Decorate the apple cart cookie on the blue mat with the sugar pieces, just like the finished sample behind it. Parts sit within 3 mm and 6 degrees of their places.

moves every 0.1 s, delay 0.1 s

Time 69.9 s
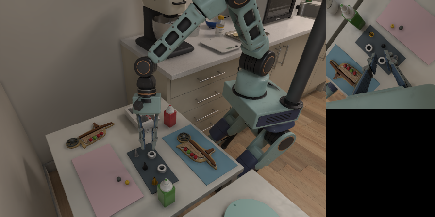C537 R480652397498594466400501509025e550531434

R455511460499524501500e489531465
R462518466499518501500e486532471
R469522474500511501500
R480522484500506501500
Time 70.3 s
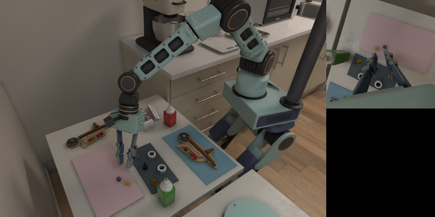C537 R461657381487594469409501540025e544544420

R492518494
R498510500
hold
hold
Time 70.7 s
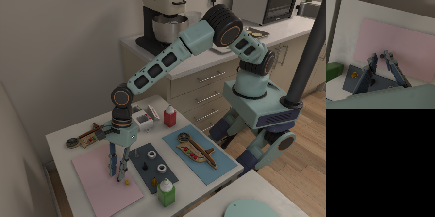C537 R456664377485594470411500545025e539552416

hold
hold
hold
R500504500
R500509501500500501500
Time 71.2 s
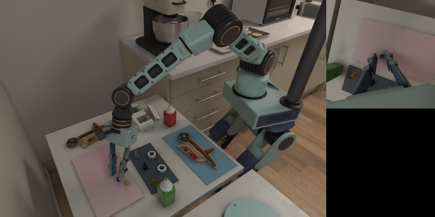C537 R456665377485594470411500545025e539552416

R500511501
R500510500
R500507500
R500504500
